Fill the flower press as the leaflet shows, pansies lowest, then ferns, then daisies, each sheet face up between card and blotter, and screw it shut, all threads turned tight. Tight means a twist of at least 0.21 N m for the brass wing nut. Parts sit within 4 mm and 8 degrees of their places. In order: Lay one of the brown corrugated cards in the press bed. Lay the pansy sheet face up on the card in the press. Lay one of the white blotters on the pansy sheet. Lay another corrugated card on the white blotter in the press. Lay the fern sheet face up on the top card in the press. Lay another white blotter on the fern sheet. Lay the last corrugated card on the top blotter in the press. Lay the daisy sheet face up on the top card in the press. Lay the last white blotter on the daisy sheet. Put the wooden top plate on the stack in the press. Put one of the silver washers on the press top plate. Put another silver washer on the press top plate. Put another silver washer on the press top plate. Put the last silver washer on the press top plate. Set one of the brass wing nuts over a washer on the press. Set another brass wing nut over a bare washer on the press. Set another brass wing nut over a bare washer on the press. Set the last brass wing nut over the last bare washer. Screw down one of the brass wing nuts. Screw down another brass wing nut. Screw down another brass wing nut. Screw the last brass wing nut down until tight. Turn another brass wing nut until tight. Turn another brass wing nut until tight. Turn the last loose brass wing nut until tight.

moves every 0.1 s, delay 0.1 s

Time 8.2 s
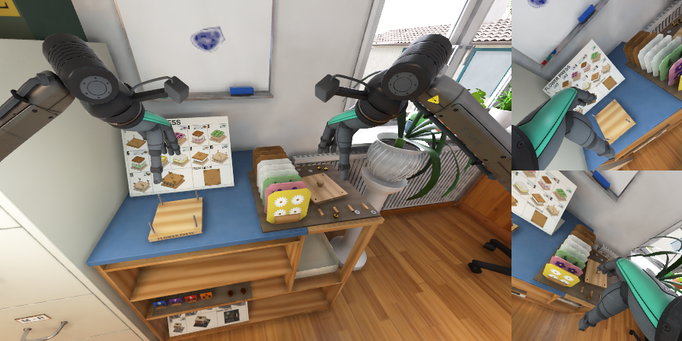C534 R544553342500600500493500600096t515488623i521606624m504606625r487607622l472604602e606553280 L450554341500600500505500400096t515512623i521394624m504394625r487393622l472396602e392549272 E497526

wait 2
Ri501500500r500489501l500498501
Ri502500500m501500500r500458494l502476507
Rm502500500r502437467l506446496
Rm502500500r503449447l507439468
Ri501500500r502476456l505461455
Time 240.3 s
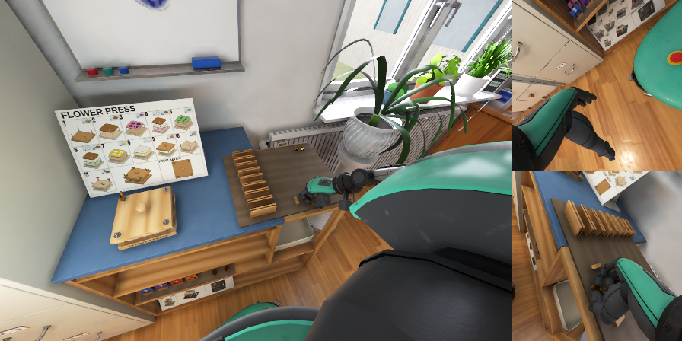C546 R554638347500600500418500557002t517534606i520557608m506544567r490540560l479540555e613530291 L418728186502592461552466422096t515512623i521394624m504394625r487393622l472396602e426593166 E467543

R475466504500501500500
R459470504499502500500t502508496m500500497r500501498l500501498
R449477505
R444483504500502501500
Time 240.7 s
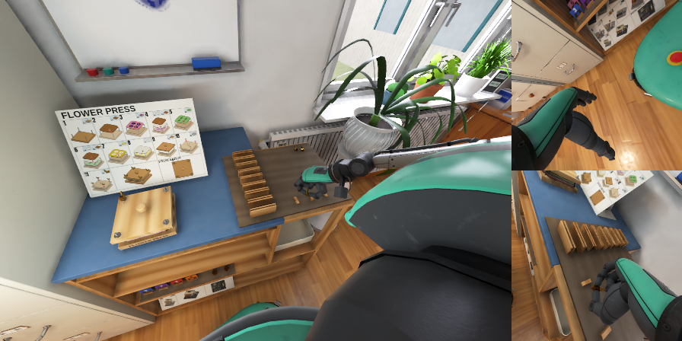C546 R545626348500600500418500557002t517534606i520557608m506544564r490541558l478541553e613524291 L418728186502592462552466422096t515512623i521394624m504394625r487393622l472396602e426593166 E467543

R443485503501503501500m500501499r500501499l500501499
R443486500501504501500
R443487497500504500500
R443489494500503500500r499502499
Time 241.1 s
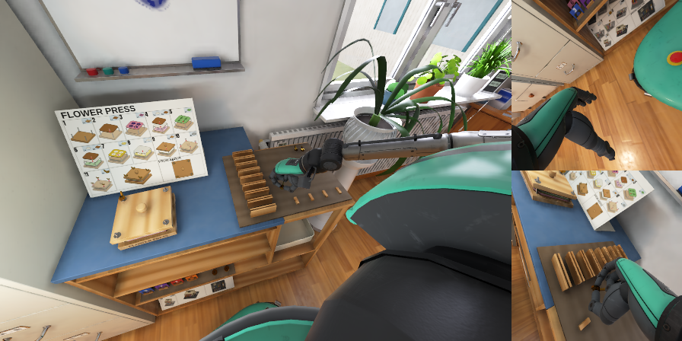C546 R522620348500600500420500560002t517534606i520557608m506545563r490542556l478542551e609532299 L418728186502592461552466422096t515512623i521394624m504394625r487393622l472396602e426593166 E467543

R443490492500503500500
R443491490500503501500
R444492488500504501500e464523531
R445494486500504500500
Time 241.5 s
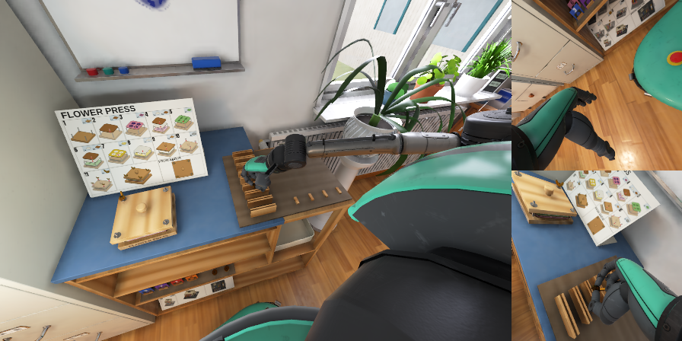C546 R499615345500600499423500563002t517534606i520557608m506545562r490543556l478542551e598543312 L418728186502592461552466422096t515512623i521394624m504394625r487393622l472396602e426593166 E467543

R444494485501504500500
R445496482500504500500
R445497480500504500500
R446497479500504500500
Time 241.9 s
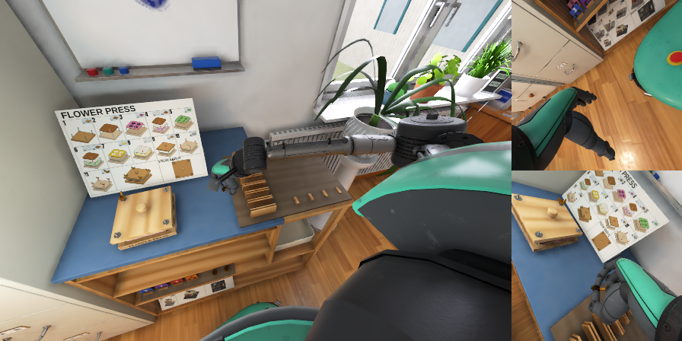C546 R477613339500600499427500568002t517534606i520557608m506545562r490543556l478542551e580553323 L418728186502592461552466422096t515512623i521394624m504394625r487393622l472396602e426593166 E467543

R446498478501504501500
R447498477501504501500e442515508
R447499476500504500500e440512504
R447498477500505500500e439510499
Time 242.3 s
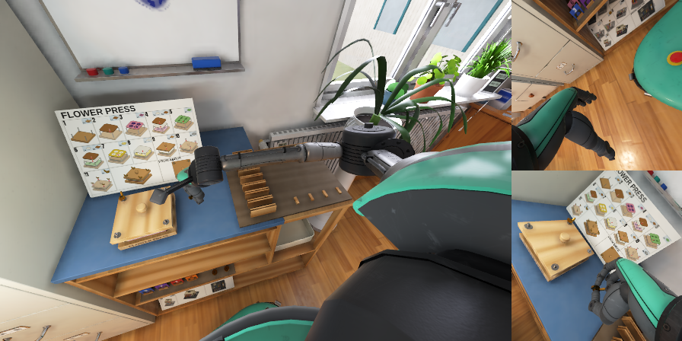C546 R455612330500600499431500572002t517534606i520557608m506545562r490543556l478542551e557561328 L418728186502592461552466422096t515512623i521394624m504394625r487393622l472396602e426593166 E467543

R447499477500505500500e440509493
R447499476501504501500e441507489
R448499476501504501500t503509495e442504484
R448500477501504500500e444503480
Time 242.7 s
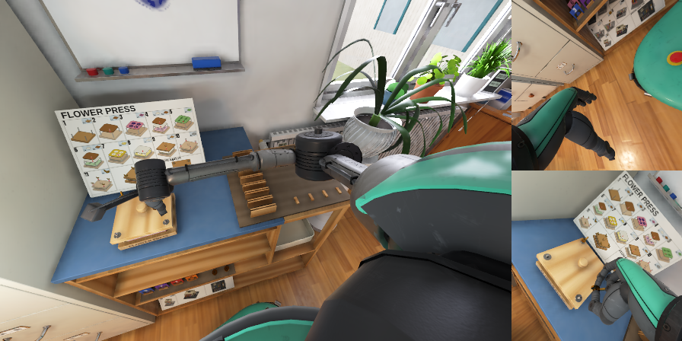C546 R433612321500600499435501576002t518534606i520557608m506545562r490543556l478542551e533565326 L418728186502592462552466422096t515512623i521394624m504394625r487393622l472396602e426593166 E467543

R448501477500504500500e445500475
R455508480500504501500e454502475
R469518486e470505479
R484523493
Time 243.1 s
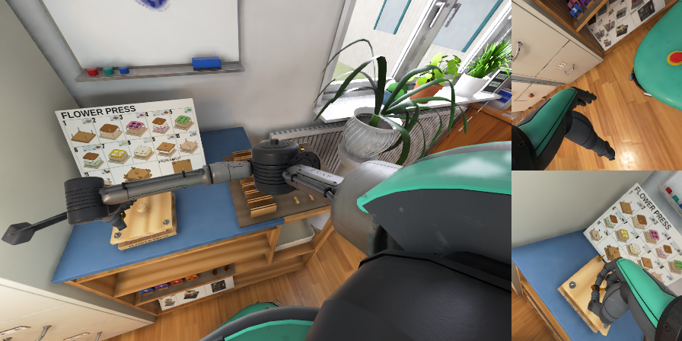C546 R413613312500600499440501580002t519534606i520557608m506545562r490543556l478542551e511565317 L418728186502592462552466422096t515512623i521394624m504394625r487393622l472396602e427593166 E467543

R495515498
hold
hold
hold
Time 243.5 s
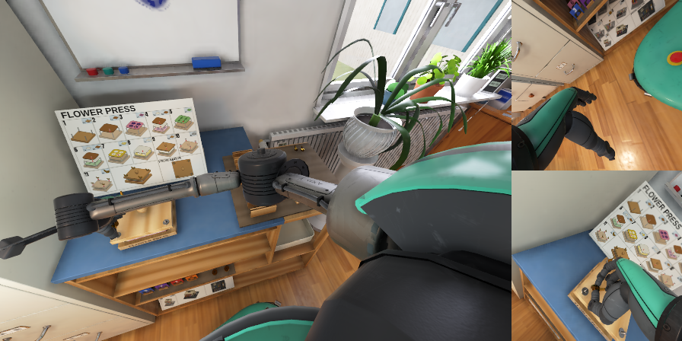C546 R408619310499600500441500580002t519534606i520557608m506545562r490543556l478542551e507567313 L418728186502592461552466422096t515512623i521394624m504394625r487393622l472396602e426593166 E467543

hold
hold
R500501500501501500500
R499502499502501499500
R498502498503500499500
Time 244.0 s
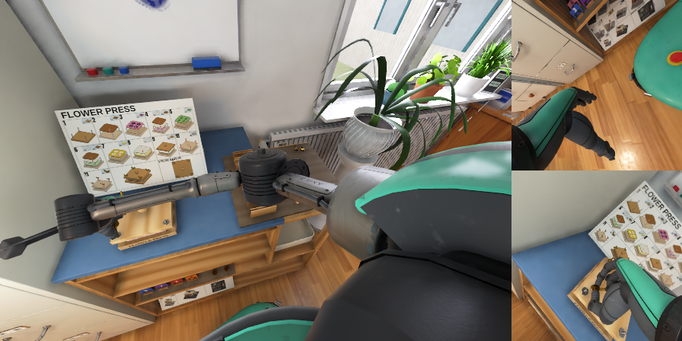C546 R408619310499600500441499581002t519534606i520557608m506545562r490543556l478542551e507567313 L418728186502592461552466422096t515512623i521394624m504394625r487393622l472396602e426593166 E467543

R498502498
R499502499503500500500
R499503499
R499503498502500499500
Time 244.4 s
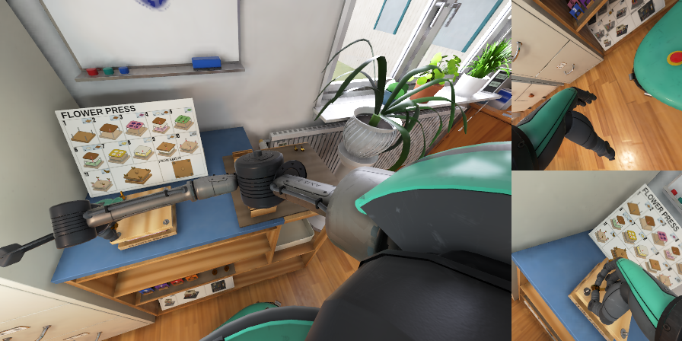C546 R408620309500600504441497581002t519534606i520557608m506545562r490543556l478542551e505567312 L418728186502592461552466422096t515512623i521394624m504394625r487393622l472396602e426593166 E467543

R499503498502500499500
R500504499
R500505500
R500506500
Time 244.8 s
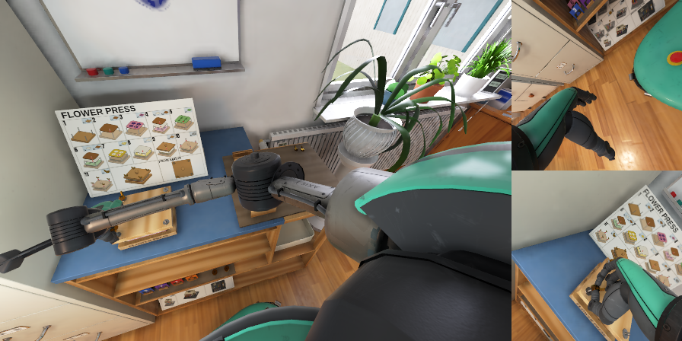C546 R408622309501600506441495581002t519534606i520557608m506545562r490543556l478542551e504568311 L418728186502592462552466422096t515512623i521394624m504394625r487393622l472396602e427593166 E467543

R500505500
R501505500
R500505500
R500506500
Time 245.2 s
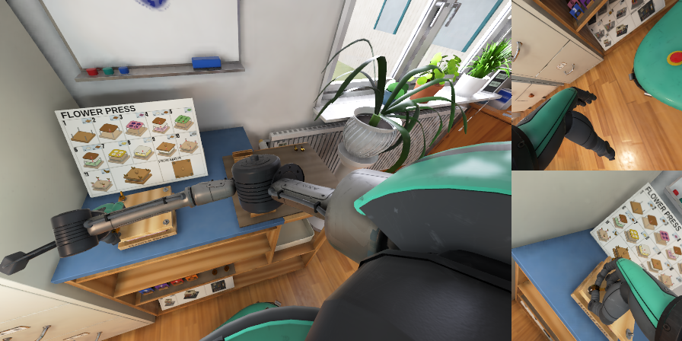C546 R407624309501600506441495581002t519534606i520557608m506545562r490543556l478542551e504569310 L418728186502592461552466422096t515512623i521394624m504394625r487393622l472396602e426593166 E467543

R500506500
R500505500
R501505500
R500500500
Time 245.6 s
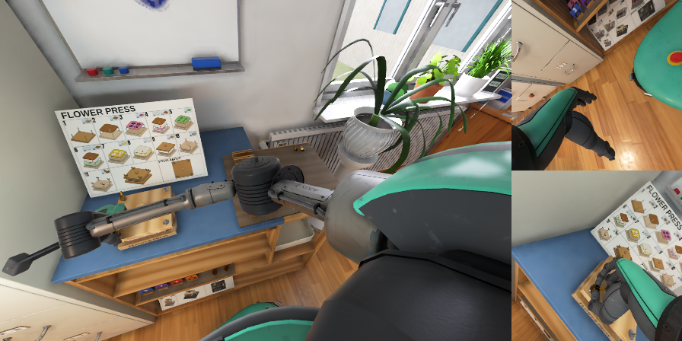C546 R407626309500600506441495581002t519534606i520558608m506545562r490543556l478542551e504569310 L418728186502592462552466422096t515512623i521394624m504394625r487393622l472396602e426593166 E467543

Rt502508497
hold
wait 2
R500500500
Rt501505498i500494497
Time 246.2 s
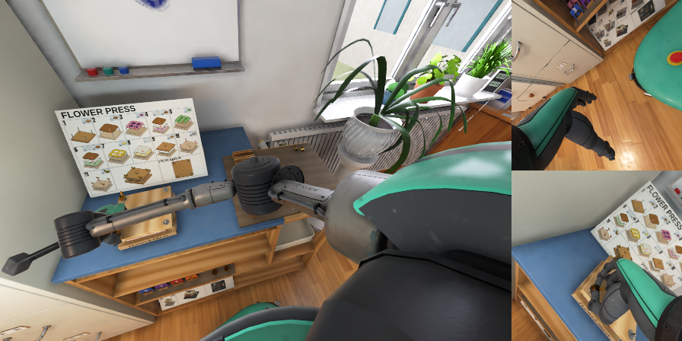C546 R407626309501600506441496581002t519534606i519558608m506545562r490543556l478542551e504569310 L418728186502592461552466422096t515512623i521394624m504394625r487393622l472396602e426593166 E467543

Rt500501499i500498499
R500499500t500499500i500501500
Rt500498500i500502500
Rt500497501i500502500
Rt500497501i500502500
Rt500493501i500507499m500499503r500499502l500499501
Rt499495500i499507500m500499507r501496504l501498505
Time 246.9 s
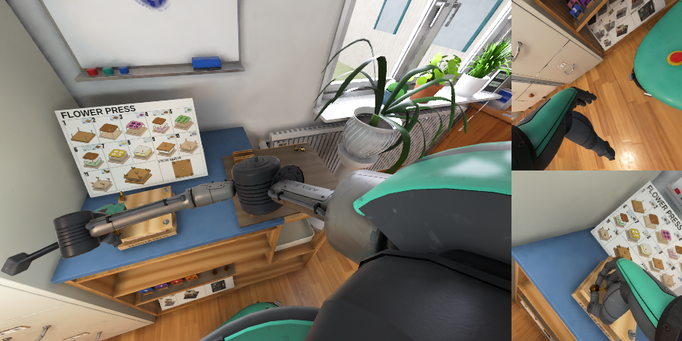C546 R407626309501600506441495581007t519531607i519561608m506545563r490543556l478542551e504569310 L418728186502592461552466422096t515512623i521394624m504394625r487393622l472396602e426593166 E467543

Rm500499509r500499505l500499503
Ri499502500r500499503l501499505
R501498500t499500500i499501500m500500505r500501504l501499504
R501492500
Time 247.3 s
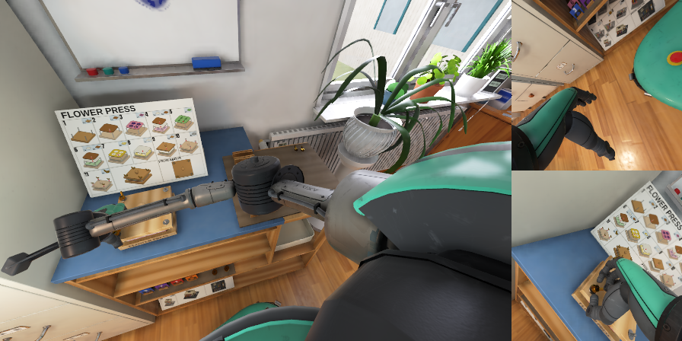C546 R407625309501600506441495581014t518526607i518567608m506543572r490541561l478540556e504569310 L418728186502592461552466422096t515512623i521394624m504394625r487393622l472396602e426593166 E467543

R501483501r500501503l500499502
R505473505500501500500r500500502l500500501
R514470511500503500500l500500501
R528480522500507500500r500499501
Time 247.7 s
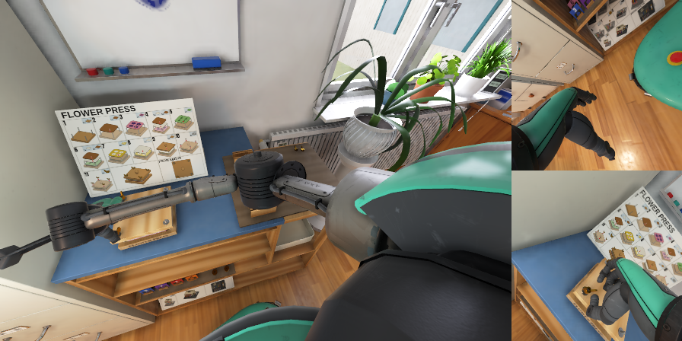C546 R409618310501600506442495581014t517526607i517568608m506543574r490541564l478539559e505568312 L418728186502592462552466422096t515512623i521394624m504394625r487393622l472396602e427593166 E467543

R541494531499509500500r500499501e534499523
R547502536499511500500e540500522
R547504537499511500500e542501519
R547505536500511500500e542501515
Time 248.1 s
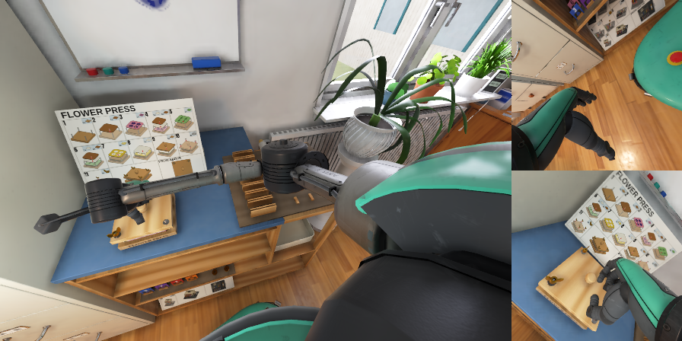C546 R425615322500600505453495588015t517526607i517568608m506543574r490540566l479539559e518567320 L418728186502592461552466422096t515512623i521394624m504394625r487393622l472396602e426593166 E467543

R547505536500511500500e542500513
R547504536500511500500e542498511
R547505536499511500500
R547504536499511500500
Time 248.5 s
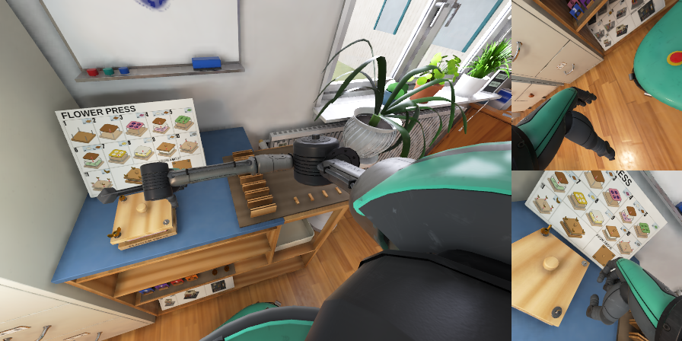C546 R444617337500600505467495594015t517526607i517568608m506543574r490540566l479539559e535567326 L418728186502592462552466422096t515512623i521394624m504394625r487393622l472396602e427593166 E467543

R547503537499511500500
R547504536500511499500e538493503
R547504536500511500500e536491501
R546505536500510500500e535491499
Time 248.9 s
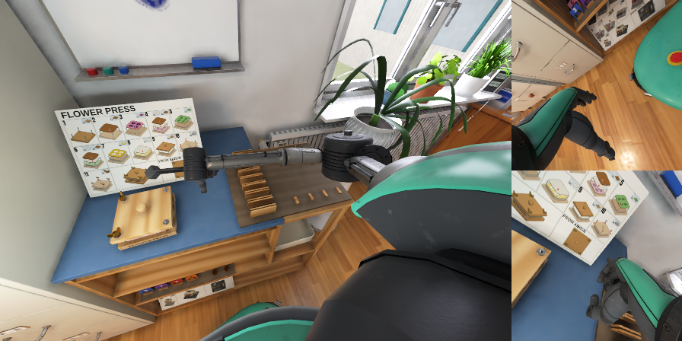C546 R463618352501600504482496598015t517526607i517568608m506543574r490540566l479539559e552565327 L418728186502592461552466422096t515512623i521394624m504394625r487393622l472396602e426593166 E467543

R547504536499510500500e533491497
R547505536499511500500e531491496
R547503536500511500500e528490496
R547504536500511500500
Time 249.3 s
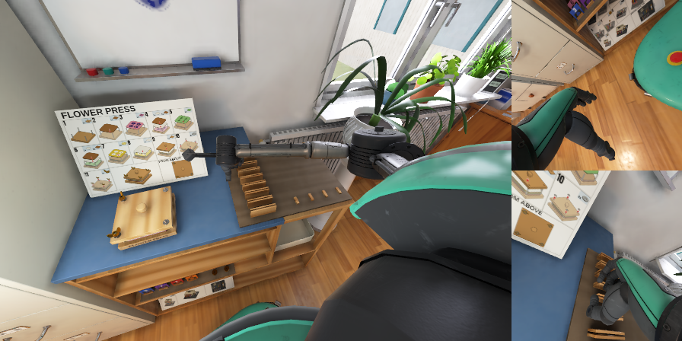C546 R482620367501600503497497600015t517526607i517568608m506543574r490540566l479539559e565562326 L418728186502592461552466422096t515512623i521394624m504394625r487393622l472396602e426593166 E467543

R547504535500511500500
R547504536500511500500
R547504536500511500500
R547503536500511500500
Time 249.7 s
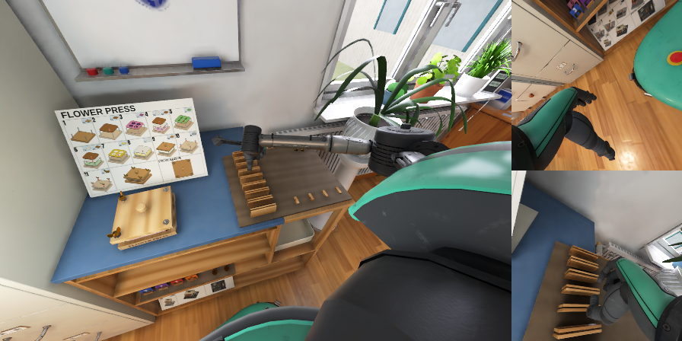C546 R501622381501600502512498599015t517526607i517568608m506543574r490540566l479539559e575558324 L418728186502592461552466422096t515512623i521394624m504394625r487393622l472396602e426593166 E467543

R547504535500511500500e512491497
R546504535500510501500
R546503536500510501500
R547504535499511500500
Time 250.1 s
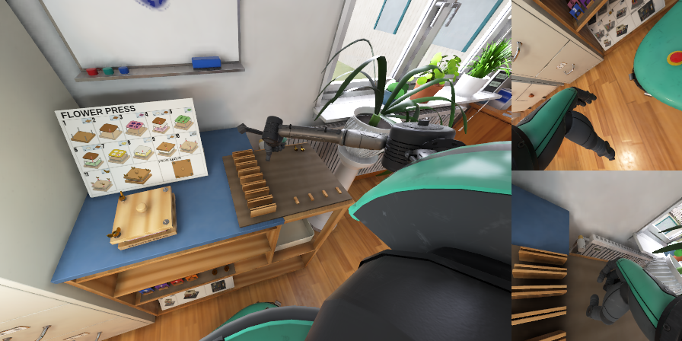C546 R520624396500600501527499596015t517526607i517568608m506543574r490540566l479539559e581555322 L418728186502592461552466422096t515512623i521394624m504394625r487393622l472396602e426593166 E467543

R547504535500511500500
R547504535500511500500
R547504535500511500500
R546506535500511500500
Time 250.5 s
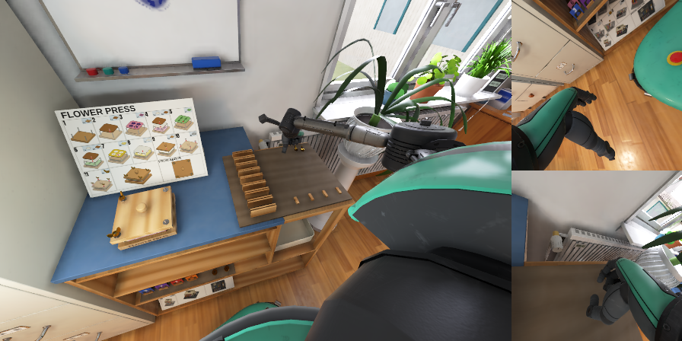C546 R539626411500600500541500591015t517526607i517568608m506543574r490540566l479539559e581555322 L418728186502592461552466422096t515512623i521394624m504394625r487393622l472396602e426593166 E467543

R541511531500510500500e482504507
R529520522501507500500
R516523513
R506517505501501499500
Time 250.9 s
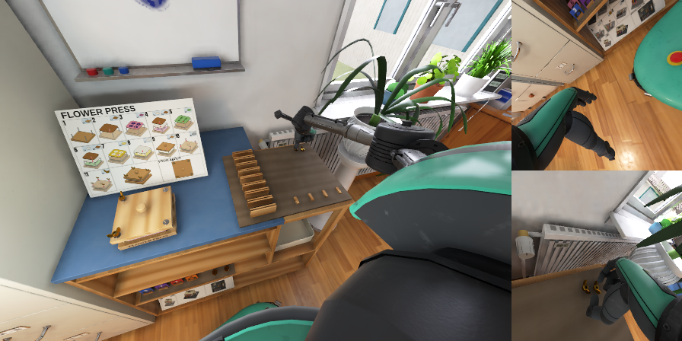C546 R554632422499600500552501585015t517526607i517568608m506543574r490540566l479539559e574557325 L418728186502592461552466422096t515512623i521394624m504394625r487393622l472396602e426593166 E467543

R501506501
hold
R500500499500500500500
R500500500
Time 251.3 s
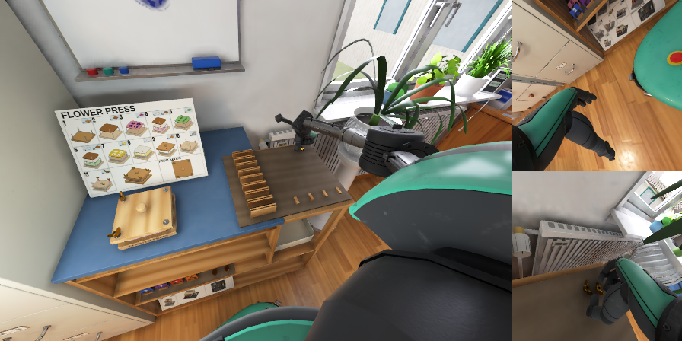C546 R554635423500600500552500585015t517526607i517568608m506543574r490540566l479539559e571559325 L418728186502592462552466422096t515512623i521394624m504394625r487393622l472396602e426593166 E467543

hold
hold
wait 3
R499500501
R497502502
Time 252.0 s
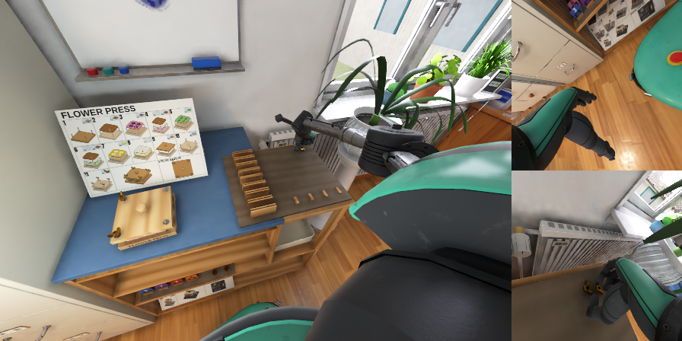C546 R554635423500600500552500585015t517526607i517568608m506543574r490540566l479539559e571559325 L418728186502592461552466422096t515512623i521394624m504394625r487393622l472396602e426593166 E467543

R495503502
R495504502
R496504502
R497504502
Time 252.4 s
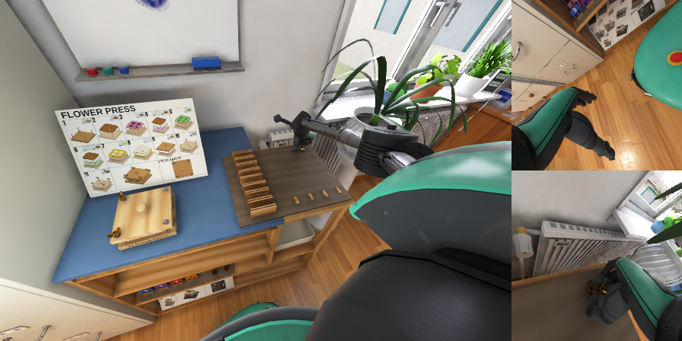C546 R553636423500600500552500585015t517526607i517568608m506543574r490540566l479539559e569560326 L418728186502592461552466422096t515512623i521394624m504394625r487393622l472396602e426593166 E467543

R497504501
R498505501
R499506500
R500506500
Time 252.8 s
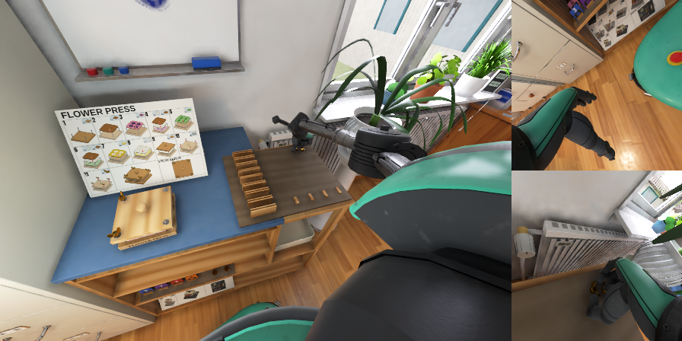C546 R552638424500600500553500585015t517526607i517568608m506543574r490540566l479539559e566561326 L418728186502592461552466422096t515512623i521394624m504394625r487393622l472396602e426593166 E467543

R501506500
R500506500
R500506500
R500505500
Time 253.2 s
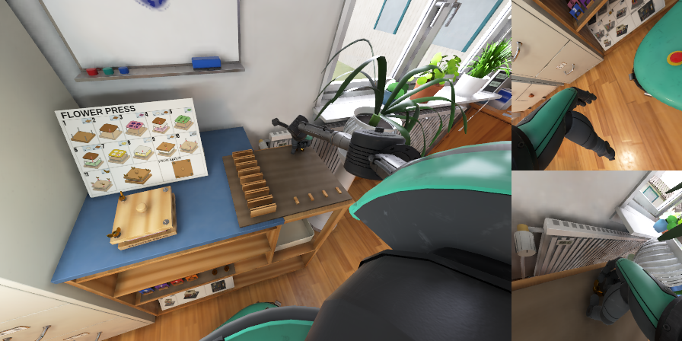C546 R552640424500600500553500585015t517526607i517568608m506543574r490540566l479539559e564562326 L418728186502592461552466422096t515512623i521394624m504394625r487393622l472396602e426593166 E467543

R500500500
Rm500500501
hold
hold
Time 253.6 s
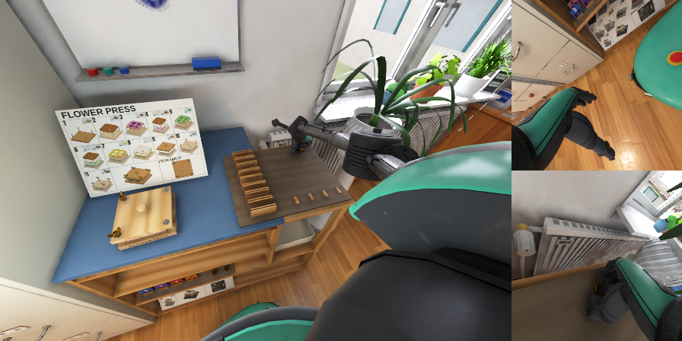C546 R552641424500600500552500585015t517526607i517568608m506543574r490540566l479539559e564563326 L418728186502592462552466422096t515512623i521394624m504394625r487393622l472396602e426593166 E467543

hold
hold
Rt500501500i500499500
Rt500505500i500495500
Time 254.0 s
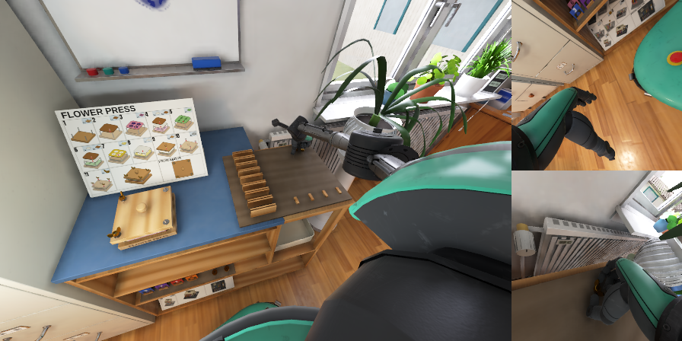C546 R552641424500600500553500585014t517526607i517567608m506543575r490540566l479539559e564563326 L418728186502592462552466422096t515512623i521394624m504394625r487393622l472396602e426593166 E467543

hold
Ri500495500
Rt500502500i500495500
Ri500495500
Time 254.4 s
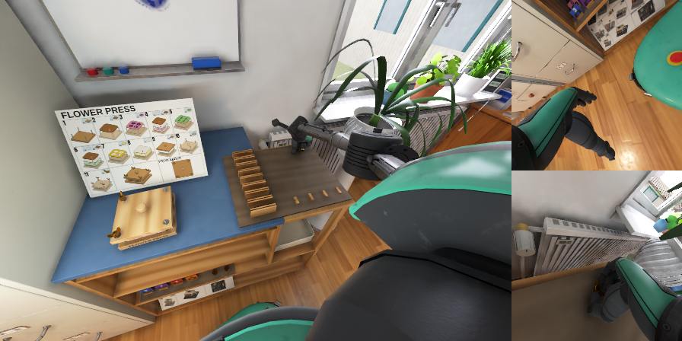C546 R552641424500600500553500585007t517531607i518563608m506543575r490540566l479539559e564563326 L418728186502592461552466422096t515512623i521394624m504394625r487393622l472396602e426593166 E467543

Rt500502500i500495500
Rt500503500i500495500
Ri500499500
R499500499t501502498i501497498m500500499
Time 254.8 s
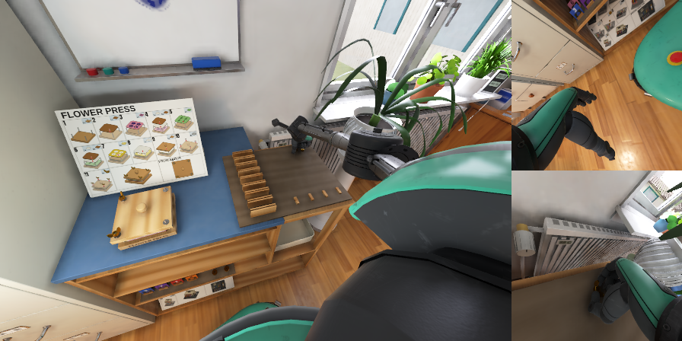C546 R552641424500600500553500585003t517533607i518559608m506543575r490540566l479539559e564563326 L418728186502592461552466422096t515512623i521394624m504394625r487393622l472396602e426593166 E467543

Rt501505496i501494496m500500497r500500497l500500498
R500500500t501506496i501493496l501500497
Rt500503498i500497498m500500497r500500497
Rt500502499m500500497r500500497l501501497
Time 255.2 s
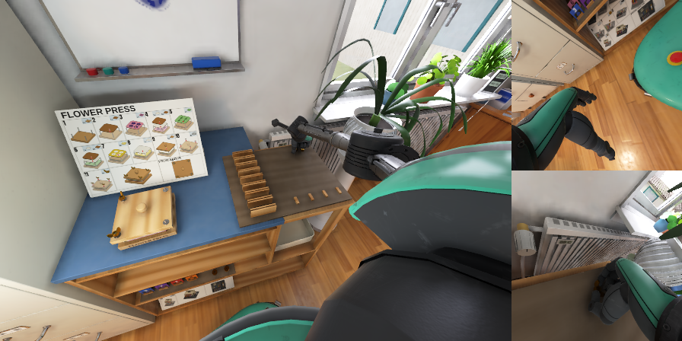C546 R552641424500600500552500585003t518533606i518558607m506544572r490540563l479539557e564563326 L418728186502592461552466422096t515512623i521394624m504394625r487393622l472396602e426593166 E467543

R500500500m500500497r500500497
Rm500500497l500500498
R500501500m500500497r500500497l500500498
hold
